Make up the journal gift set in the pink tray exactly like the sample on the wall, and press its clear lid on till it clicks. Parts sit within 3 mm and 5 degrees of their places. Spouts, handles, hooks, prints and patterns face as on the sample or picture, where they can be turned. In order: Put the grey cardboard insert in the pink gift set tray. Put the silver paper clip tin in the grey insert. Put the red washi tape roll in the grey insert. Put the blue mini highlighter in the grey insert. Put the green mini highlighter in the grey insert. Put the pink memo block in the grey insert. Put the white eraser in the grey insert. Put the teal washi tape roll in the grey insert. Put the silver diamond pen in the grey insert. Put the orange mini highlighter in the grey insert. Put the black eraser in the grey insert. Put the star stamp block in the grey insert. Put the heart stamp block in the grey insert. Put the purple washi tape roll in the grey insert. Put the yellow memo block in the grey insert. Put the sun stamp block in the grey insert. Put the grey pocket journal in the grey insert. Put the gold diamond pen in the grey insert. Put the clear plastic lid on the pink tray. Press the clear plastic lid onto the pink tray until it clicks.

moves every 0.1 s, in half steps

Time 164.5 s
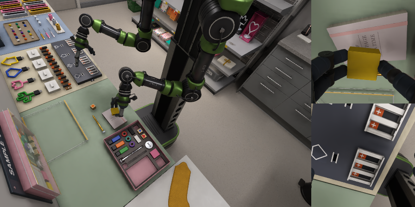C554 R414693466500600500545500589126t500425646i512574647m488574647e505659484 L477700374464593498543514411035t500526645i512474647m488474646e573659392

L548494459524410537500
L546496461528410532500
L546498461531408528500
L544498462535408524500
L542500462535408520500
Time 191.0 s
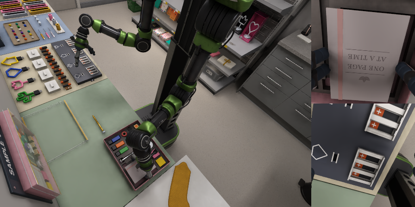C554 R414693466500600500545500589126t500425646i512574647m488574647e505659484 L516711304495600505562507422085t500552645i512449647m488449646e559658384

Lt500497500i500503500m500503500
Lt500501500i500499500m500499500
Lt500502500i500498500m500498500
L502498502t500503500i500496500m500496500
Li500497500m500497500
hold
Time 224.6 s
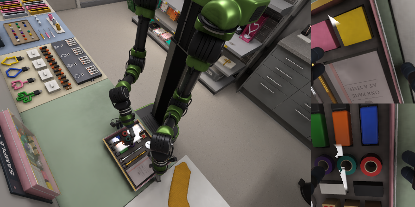C554 R493710347499598479437516576100t500440645i512558647m488558647e498679454 L532710305496598517523518404100t500559645i512442646m488442646e562684385

R500518502t500501501 L500516502
R502520502 L500518504
R502522502 L500520504i500501501m500501501
hold
hold
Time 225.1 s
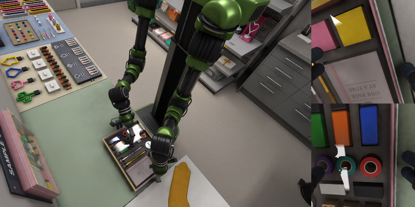C554 R493711347501597477437519576101t500440645i512558647m488558647e498680455 L532711305496598519522519404100t500559645i512441646m488441646e562684384

hold
R502500500t500498502i500504500m500504500 L500500504t500503500i500498502m500498502
R502482500t500488501i500513500m500512500 L502480504t500512500i500489501m500488501
R504456508t500484500i500515500m500514500 L512456503t500512501i500486501m500486501
R507432522t500485499m500511500 L526430495t500509501i500485499m500485499
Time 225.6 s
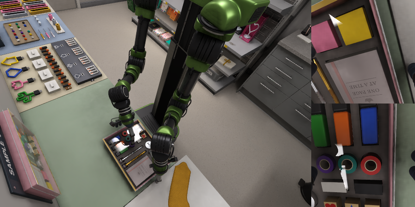C554 R493707347500598479437516576126t500426646i512572647m488571647e498680454 L532708304497598518523518404125t500570646i512429647m488428647e562685384

R507418554t500494499 L553418487t500506500i500494500m500494500
R505420582t500501500i500501500 L575418480m500499500
R503428594 L586428475i500502500m500502500
R503438590 L584438473m500502500
R502452572 L567452478
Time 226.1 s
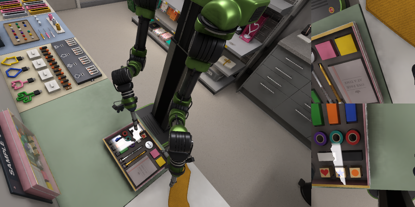C554 R494692362499598479437515576126t500425646i512574647m488574647e499682460 L547693299496599517523517404126t500575646i512426647m488426647e561684377

R503466552 L549466485
R502480532 L528480494
hold
hold
hold
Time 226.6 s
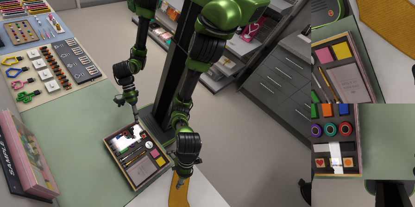C554 R494689367499598480437515576126t500425646i512574647m488574647e500682464 L552690298497599517523517404126t500575646i512426647m488426647e562683374

R500500502
hold
hold
hold
hold
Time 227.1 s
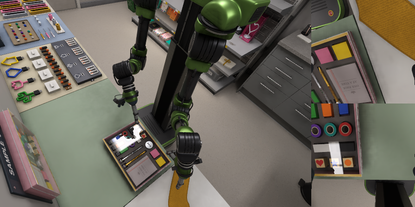C554 R494689367499598480437515576126t500425646i512574647m488574647e500682464 L552690298497599517523517404126t500575646i512426647m488426647e562683374

hold
hold
hold
hold
hold
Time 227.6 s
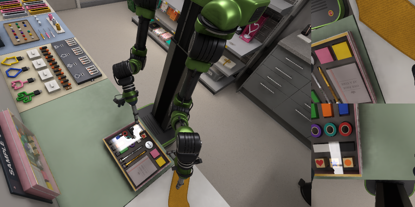C554 R494689367499598480437515576126t500425646i512574647m488574647e500682464 L552690298497599517523517404126t500575646i512426647m488426647e562683374

done
